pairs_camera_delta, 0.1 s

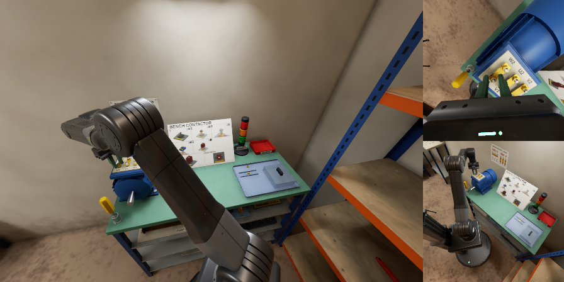R -436 104 698, 0 81 59, 44 -53 73, 21. Base. Camera 739, 0 -81 -59

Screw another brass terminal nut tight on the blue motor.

position x=+0 y=+0 z=+0 rotation rx=+0.0 ry=-9.4 rz=-6.9 grip=-15 | base forward=+0 left=+0 turn_left=+0.0
